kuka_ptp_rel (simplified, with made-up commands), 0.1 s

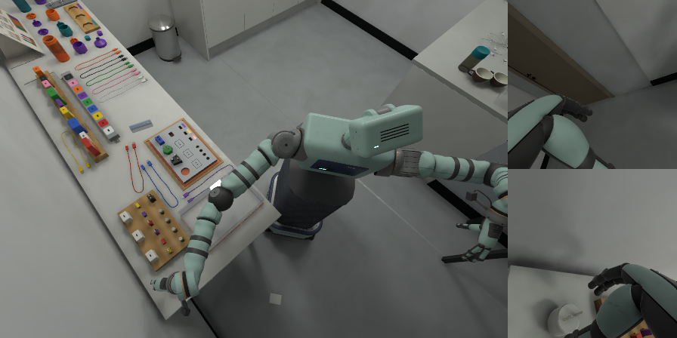R joints 71 54 -31 47 62 -112 115, 647 -540 69, -1 0 -100, 13 -99 0, 64, tips 13 1 105, 20 77 105, 5 77 106. L joints -14 93 74 128 140 -117 78, 351 370 306, 0 0 -100, -100 0 0, 81, tips 13 10 103, 18 -89 104, 3 -90 105. Torso joints 165. Base. Camera 591 -296 1019, -44 -3 -90, -18 98 6

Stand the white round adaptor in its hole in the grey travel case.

R: PTP_REL {A1 -0.71, A2 -0.17, A3 -0.04, A4 0.28, A5 -0.25, A6 0.56, A7 0.25}
R: GRIP(60.8)
R: SET_thumb({thumb_x -0.1, thumb_y 1.4, thumb_z 0.0})
R: SET_index({index_x 0.0, index_y -3.2, index_z 0.0})
R: SET_middle({middle_x 0.1, middle_y -2.4, middle_z 0.0})
L: PTP_REL {A1 0.00, A2 0.04, A3 0.02, A4 0.01, A5 0.02, A6 -0.01, A7 0.05}
